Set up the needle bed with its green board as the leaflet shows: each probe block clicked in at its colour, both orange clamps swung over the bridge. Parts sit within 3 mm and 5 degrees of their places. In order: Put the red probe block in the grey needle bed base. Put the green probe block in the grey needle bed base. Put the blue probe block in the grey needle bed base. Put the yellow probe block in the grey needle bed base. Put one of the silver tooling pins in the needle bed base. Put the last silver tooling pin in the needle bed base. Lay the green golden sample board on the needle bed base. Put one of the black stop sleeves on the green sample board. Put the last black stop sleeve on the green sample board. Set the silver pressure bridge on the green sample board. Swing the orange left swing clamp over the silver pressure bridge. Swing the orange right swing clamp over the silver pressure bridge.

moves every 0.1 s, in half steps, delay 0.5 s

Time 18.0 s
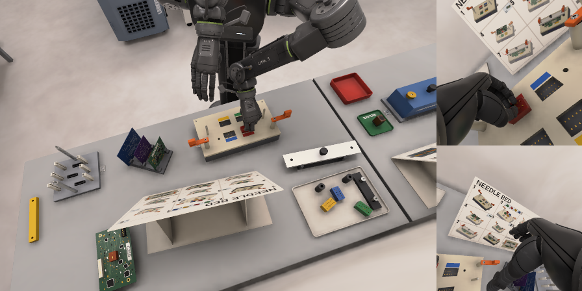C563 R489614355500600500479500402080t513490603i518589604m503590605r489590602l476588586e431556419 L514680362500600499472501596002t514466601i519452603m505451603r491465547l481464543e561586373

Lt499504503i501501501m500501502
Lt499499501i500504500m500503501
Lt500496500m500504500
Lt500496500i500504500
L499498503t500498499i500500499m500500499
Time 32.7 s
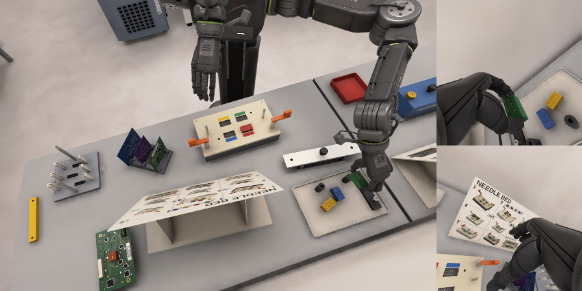C563 R489614355500600500479500402080t513490603i518589604m503590605r489590602l476588586e430556419 L588661304501600499468501595039t513487604i520436605m506435605r492464547l482465543e611606396

L419500572501546502500
L419500572501544502500
L420500574501544502500
L420500574503546501500
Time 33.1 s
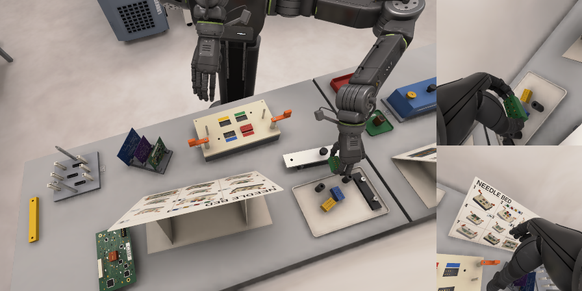C563 R489614355500600500479500402080t513490603i518589604m503590605r489590602l476588586e430556419 L574661317501600499495501600039t513487604i520436605m506435605r492464547l482465543e616607402

L419500572503546501500
L421500571502546499500
L421500571501546502500e494492490
L419500572501546502500e491486484
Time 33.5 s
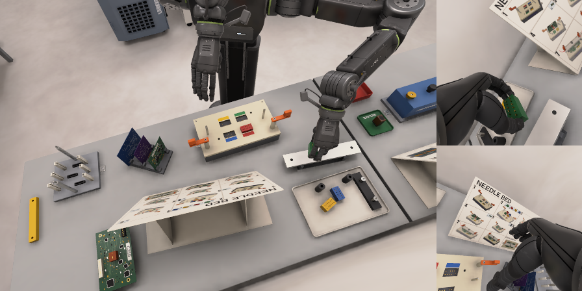C563 R489614355500600500479500402080t513490603i518589604m503590605r489590602l476588586e430556419 L561661329501600499523501597039t513487604i520436605m506435605r492464547l482465543e619608406

L420500574501546502500
L420500574500546500500
L421500571502546499500
L419500572503546501500
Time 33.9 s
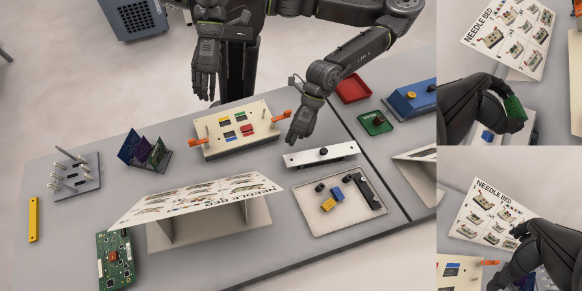C563 R489614355500600500479500402080t513490603i518589604m503590605r489590602l476588586e430556419 L547661342501600499549500587039t513487604i520436605m506435605r492464547l482465543e619609406

L419502572503546501500
L421514571501544502500t502483497m499508498
L421532571501542502500e452492445
L434556562501536502500
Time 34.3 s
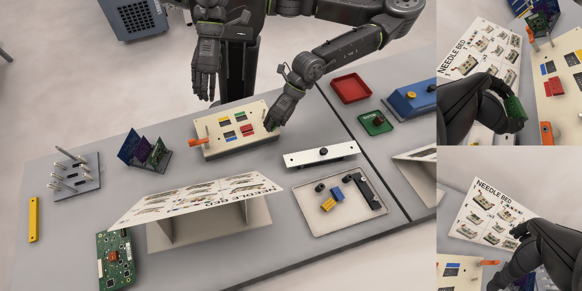C563 R489614355500600500479500402080t513490603i518589604m503590605r489590602l476588586e431556419 L533661354501600498571501570039t513487604i520436605m506435605r492464547l482465543e617606403

L451574547500528500500
L472576528500516500500
L486562515
L495542507501502502500
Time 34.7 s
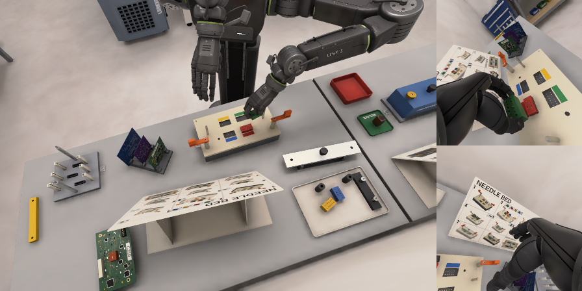C563 R489614355500600500479500402080t513490603i518589604m503590605r489590602l476588586e431556419 L519662366501600499588500548039t513487604i520436605m506435605r492464547l482465543e611604395

hold
hold
hold
hold
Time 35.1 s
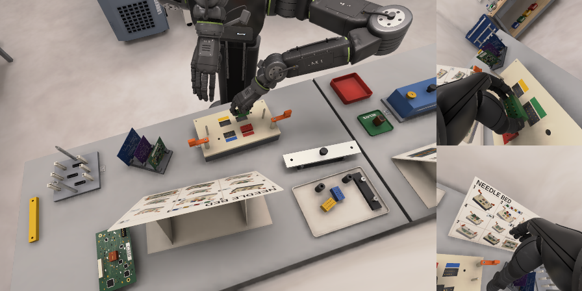C563 R489614355500600500479500402080t513490603i518589604m503590605r489590602l476588586e431556419 L510673375501600499595500531039t513487604i520436605m505435605r492464547l482465543e603607387

hold
hold
L498500501
hold
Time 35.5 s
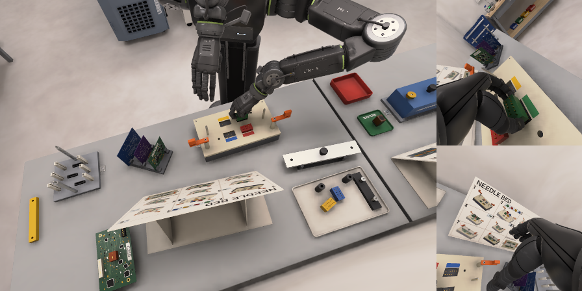C563 R489614355500600500479500402080t513490603i518589604m503590605r489590602l476588586e431556419 L509679376500600499595500530039t513487604i520436605m505435605r492464547l482465543e602610386

hold
L498500501
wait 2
L499500505501500502500
L500500504504500502500
L500502504t500483497i499509498
L499502503
L499504503
L498506504
